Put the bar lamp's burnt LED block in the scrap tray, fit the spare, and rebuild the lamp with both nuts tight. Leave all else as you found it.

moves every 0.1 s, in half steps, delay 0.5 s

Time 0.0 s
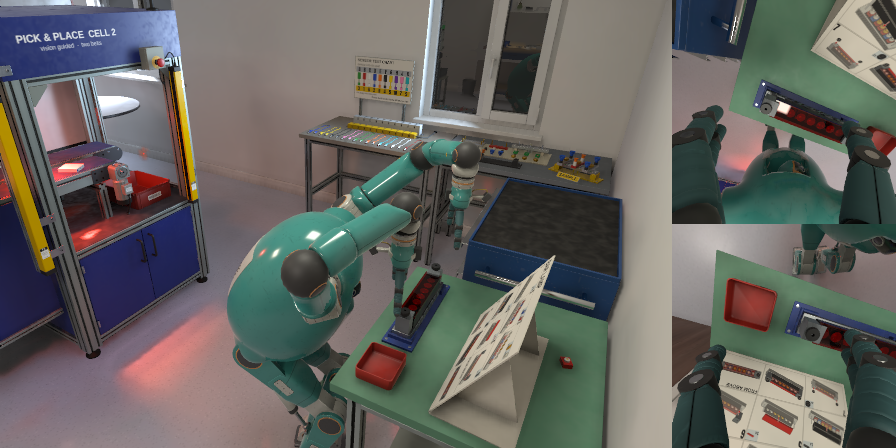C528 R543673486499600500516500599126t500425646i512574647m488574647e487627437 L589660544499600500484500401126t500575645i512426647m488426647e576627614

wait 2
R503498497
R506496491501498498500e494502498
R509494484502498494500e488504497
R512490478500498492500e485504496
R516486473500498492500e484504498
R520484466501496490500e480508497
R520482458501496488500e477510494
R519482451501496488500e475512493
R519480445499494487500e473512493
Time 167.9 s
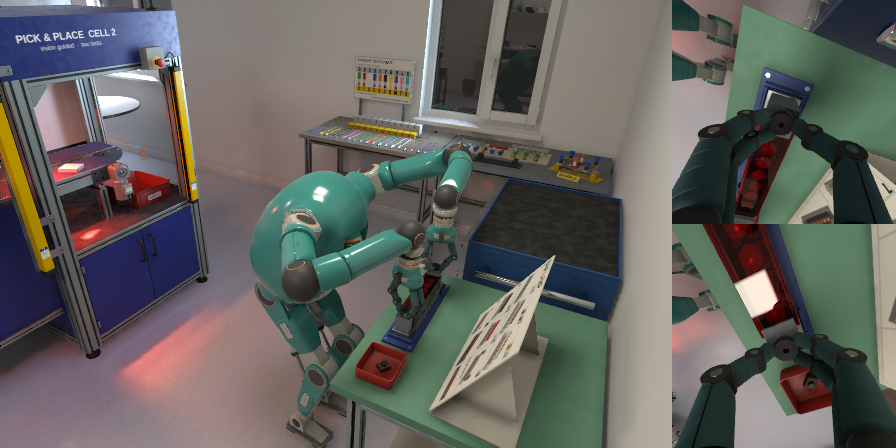C528 R549698499500600500549500413017t500483645i512517646m488517646e483653468 L583696555500600500591500458016t500516644i512480646m488485646e608635626

R501498496500608500500 L504500501501608498500
R501500496502608501500e494492500 L506498502501606498500
R501500496502608501500 L506500502500606500500
R501498496500608500500 L506500502498606499500
R499500496500608500500 L504500499498608499500
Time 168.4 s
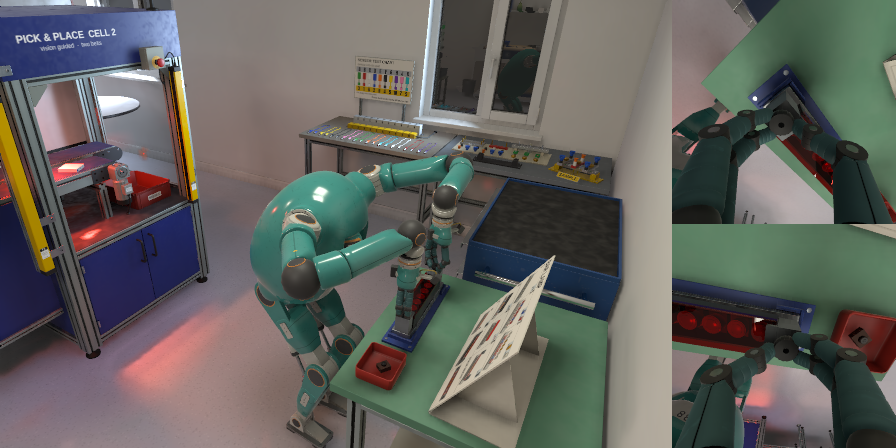C528 R550698499500600500453500412017t500483645i512517646m488517646e483651468 L582696555500600500513500401016t500516644i512481646m488485646e610640625

R499500496502608501500e493488502 L504500499499608498500
R499500496502606501500 L504500499501606498500e502510499
R499498498500592500500 L505498497500590500500
R499498498500574500500 L505498497500572500500
R499500498500554500500 L503500497498554499500
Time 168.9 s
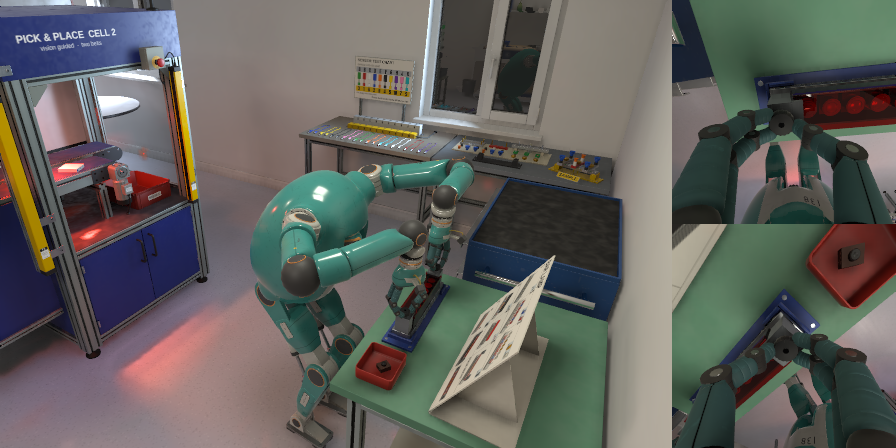C528 R551698498500600500400500492017t500483645i512517646m488517646e483650468 L581696556499600500424500435016t500516644i512481646m488485646e611645624

R499500498501540498500 L503500495498540499500
R499498498501524498500 L503498495498522499500
L502498494500508500500
hold
hold
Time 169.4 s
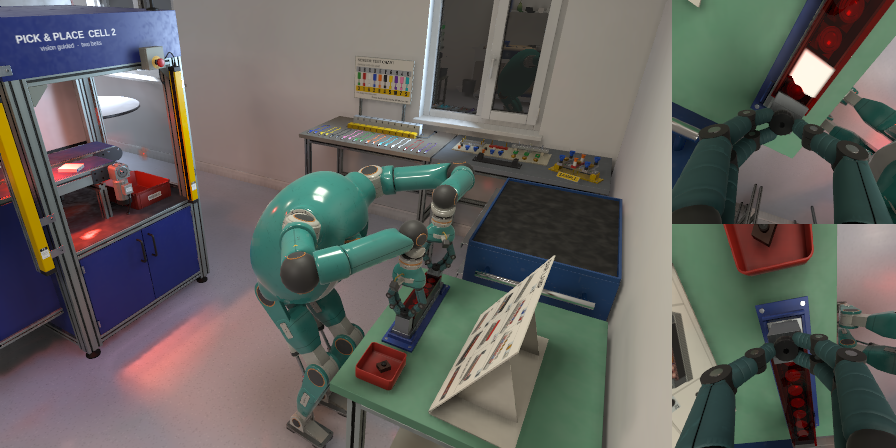C528 R550698498499600500427500568017t500483645i512517646m488517646e482648469 L582696557500600501401500512016t500517644i512481646m488485646e612648624

R499500498500516500500 L502500494498514499500
R499500498500532500500 L501500496498530499500
R499500498500538500500 L501498496498536499500
R499498498500538500500 L501498496500536500500
R499498498500538500500 L501500496500536500500
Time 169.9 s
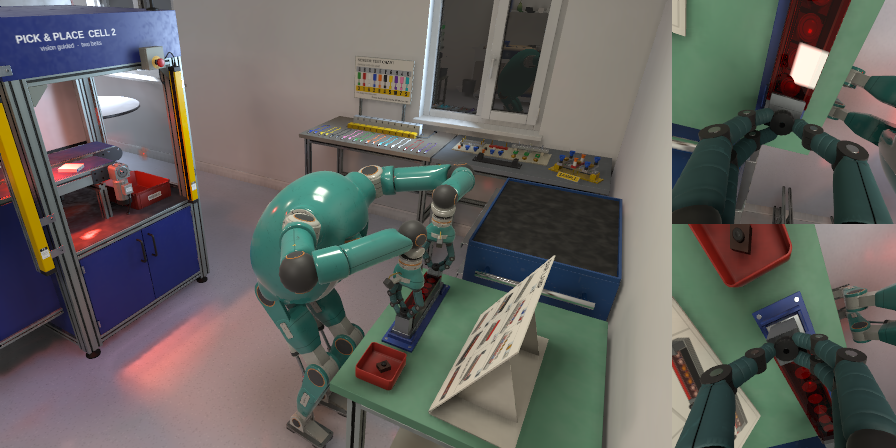C528 R550698498500600500437500578017t500483645i512517646m488517646e482648469 L582696557500600501404499527016t500517644i512481646m488486646e612649624

R499500498500538500500 L501500496500538500500
R498500499500538500500m500475489 L501498496498538499500
R498498499500536500500 L499498496498534499500
R499498498500524500500 L499498496500522500500
hold
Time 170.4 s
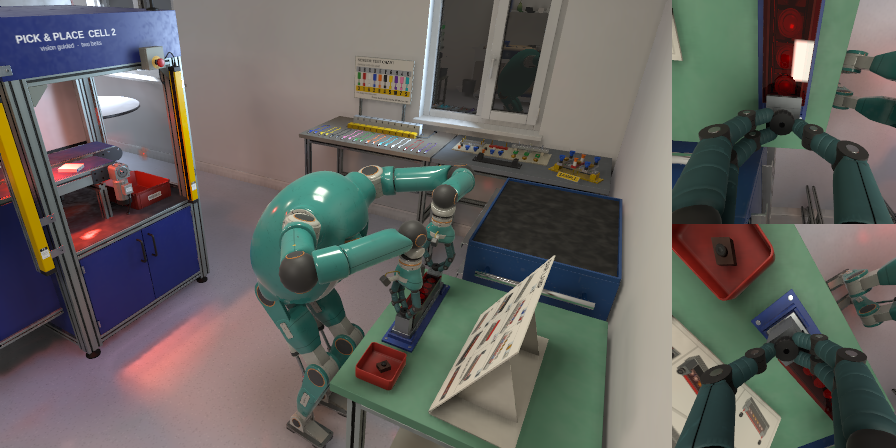C528 R550698498500600500461500592017t500483645i512517646m488518646e482648469 L582696557500600501415500552016t500517644i512481646m488486646e612650624

hold
L499498496498516499500
R500500500 L499498496498530499500
L499498498500536500500
L499498498500538500500
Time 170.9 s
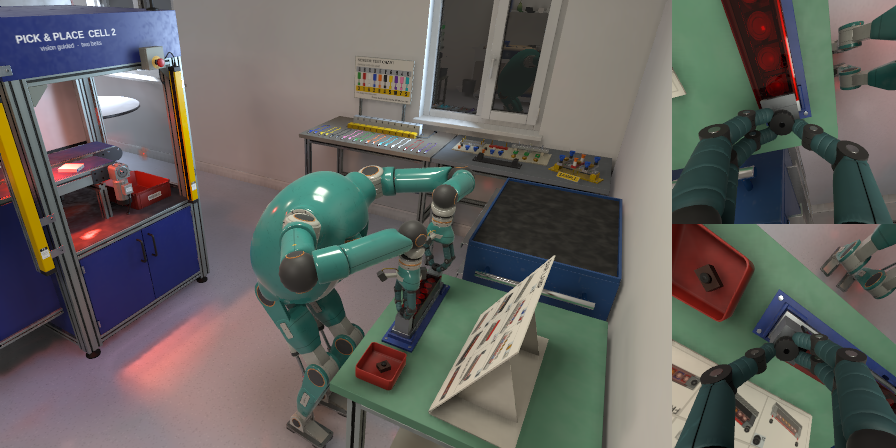C528 R550698498499600500487500599017t500484645i512517646m488518646e482648469 L582696557500600501432500573016t500517644i512481646m488486646e612651624

L499498498500538500500
L499498498500538500500e500500500
L499498498500538500500
L499498498499536502500
L498498499499524502500m500522489
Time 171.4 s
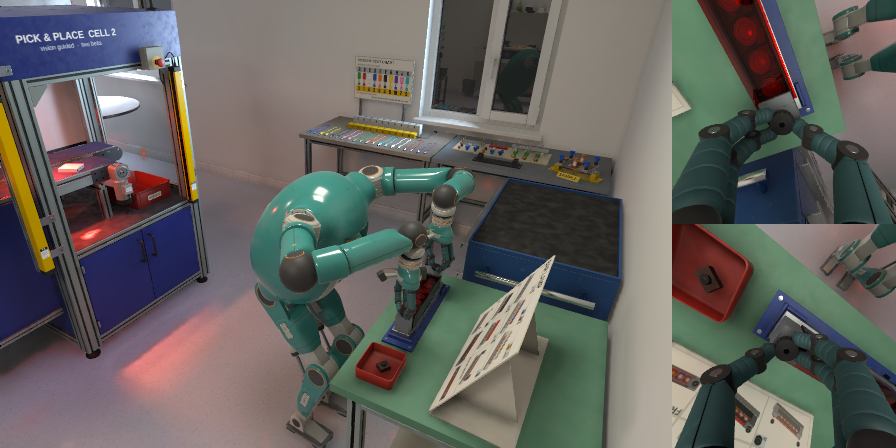C528 R550698497500600500487500599017t500483645i512517646m488518646e482648469 L582696557500600500449500586016t500517644i512481646m488486646e613652624

L496498499500510500500
hold
hold
L496498499500520500500
L496498499500538500500
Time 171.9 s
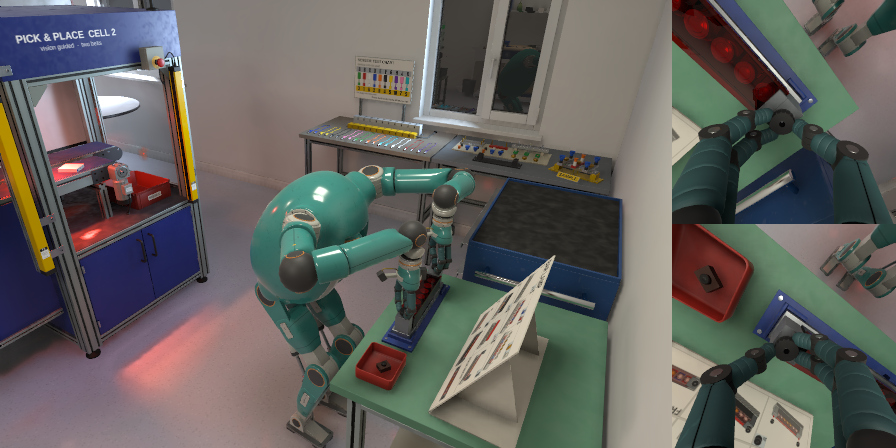C528 R550698497500600500487500599017t500483645i512517646m488518646e482648469 L583696557500600500479500598016t500517644i512481646m488487645e613653624

L496498499500546500500
L496498499500544500500
L496498499500528500500m500520490
hold
hold
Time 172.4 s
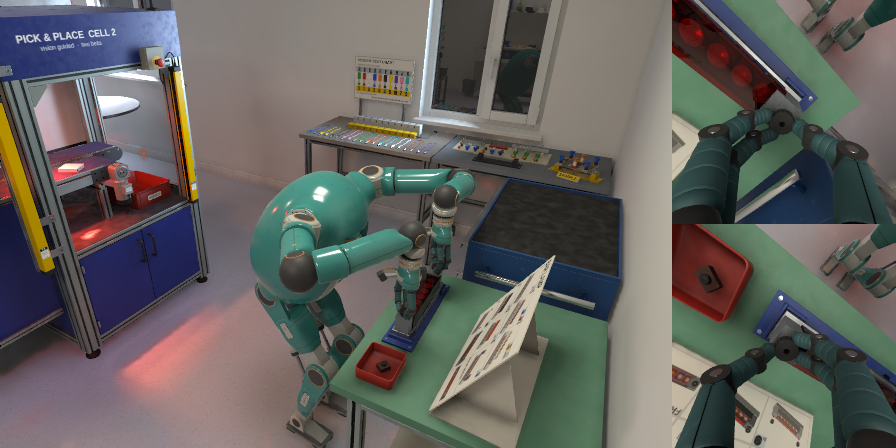C528 R550698497500600500487500599017t500483645i512517646m488518646e482648469 L583696557500600500489500599016t500516644i512480646m488487645e613654624

R500498500t500524488i500480492m500480492 L494498500499504502500t500476488i500523491m500515493
Rt500509497i500493498m500493498 Lt500492497i500508498m500505498
Rt500499500i500501500m500501500 L494496500t500501500i500499500m500499500
R500494500t500498500i500502500m500502500 L496494501500502500500t500502500i500498500m500498500
R498478499501498498500t500497500i500503500m500503500 L496478501500496500500t500503500i500498500m500498500
